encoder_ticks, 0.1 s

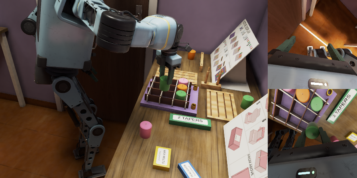R joints 77 93 -78 125 -98 77 26, 308 -445 952, 0 0 -100, 13 -99 0, 45. L joints -36 8 -10 109 0 -25 3, 138 196 638, 52 -16 -84, -18 -98 7, 110. Torso joints 491. Base. Camera -141 -1168 1447, 32 77 -55, 93 -37 3
2919,3101,1165,3473,933,2925,2346,45,1636,2139,1929,3286,2043,1759,2082,110,491,0,0,2048

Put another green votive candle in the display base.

2929,2991,1188,3442,918,2976,2416,36,1636,2139,1929,3286,2043,1759,2082,110,491,0,0,2048
